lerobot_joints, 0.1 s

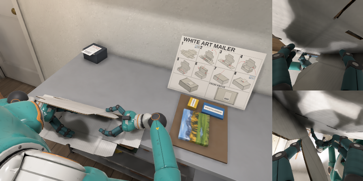R joints 27 44 -26 89 -64 70 -17, 401 -117 855, -8 94 -35, -90 -21 -37, 79, tips 0 -48 145, 12 48 147, -12 48 147. L joints 11 31 -28 123 -129 58 71, 353 29 823, 32 -74 -60, 88 46 -9, 122, tips 0 70 146, 12 -69 147, -12 -69 146. Torso joints 484. Base. Camera -47 -401 1503, 71 24 -67, 37 -93 5
{"right_j1.pos": 27.0, "right_j2.pos": 43.8, "right_j3.pos": -25.7, "right_j4.pos": 88.9, "right_j5.pos": -63.6, "right_j6.pos": 70.4, "right_j7.pos": -17.2, "right_grip.pos": 62, "right_thumb_x.pos": 0.0, "right_thumb_y.pos": -48.0, "right_thumb_z.pos": 144.7, "right_index_x.pos": 11.5, "right_index_y.pos": 47.8, "right_index_z.pos": 146.5, "right_middle_x.pos": -11.5, "right_middle_y.pos": 47.6, "right_middle_z.pos": 146.5, "left_j1.pos": 11.0, "left_j2.pos": 30.6, "left_j3.pos": -28.2, "left_j4.pos": 122.8, "left_j5.pos": -129.0, "left_j6.pos": 58.3, "left_j7.pos": 71.1, "left_grip.pos": 96, "left_thumb_x.pos": 0.0, "left_thumb_y.pos": 69.7, "left_thumb_z.pos": 146.0, "left_index_x.pos": 11.5, "left_index_y.pos": -68.9, "left_index_z.pos": 146.6, "left_middle_x.pos": -11.5, "left_middle_y.pos": -69.3, "left_middle_z.pos": 146.4, "t1.pos": 484.4, "forward.pos": 0.0, "left.pos": 0.0, "turn_left.pos": 0.0}

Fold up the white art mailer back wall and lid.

{"right_j1.pos": 29.9, "right_j2.pos": 44.1, "right_j3.pos": -26.5, "right_j4.pos": 87.9, "right_j5.pos": -62.1, "right_j6.pos": 70.2, "right_j7.pos": -9.1, "right_grip.pos": 61, "right_thumb_x.pos": 0.0, "right_thumb_y.pos": -47.0, "right_thumb_z.pos": 145.7, "right_index_x.pos": 11.5, "right_index_y.pos": 47.5, "right_index_z.pos": 146.7, "right_middle_x.pos": -11.5, "right_middle_y.pos": 47.7, "right_middle_z.pos": 146.7, "left_j1.pos": 11.2, "left_j2.pos": 30.5, "left_j3.pos": -27.9, "left_j4.pos": 121.0, "left_j5.pos": -127.0, "left_j6.pos": 59.4, "left_j7.pos": 72.2, "left_grip.pos": 96, "left_thumb_x.pos": 0.0, "left_thumb_y.pos": 69.4, "left_thumb_z.pos": 146.3, "left_index_x.pos": 11.5, "left_index_y.pos": -68.3, "left_index_z.pos": 146.1, "left_middle_x.pos": -11.5, "left_middle_y.pos": -69.3, "left_middle_z.pos": 146.4, "t1.pos": 483.5, "forward.pos": 0.0, "left.pos": 0.1, "turn_left.pos": 0.0}
